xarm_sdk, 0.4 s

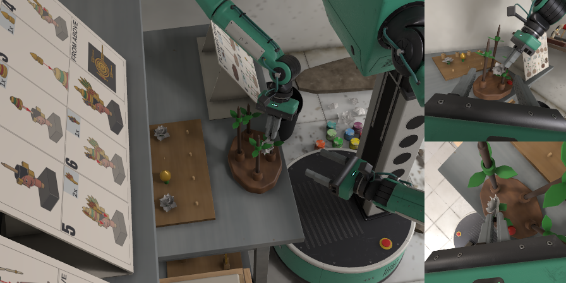R 340 44 160, 26 28 -92, 74 -67 0, 7. L 269 218 212, 61 -78 -11, -79 -62 0, 71. Camera 728 1007 1467, -13 -60 -79, -96 27 -5
right.set_servo_cartesian([339.6, 43.6, 160.2, -179.9, -22.6, 47.6])
right.set_gripper_position(58)
left.set_servo_cartesian([269.2, 218.3, 211.9, 177.8, -83.8, -49.7])
left.set_gripper_position(548)

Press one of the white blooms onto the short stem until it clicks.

right.set_servo_cartesian([339.6, 43.3, 160.1, -180.1, -22.5, 47.6])
right.set_gripper_position(0)
left.set_servo_cartesian([289.0, 150.3, 147.2, 180.2, -83.5, -52.1])
left.set_gripper_position(509)
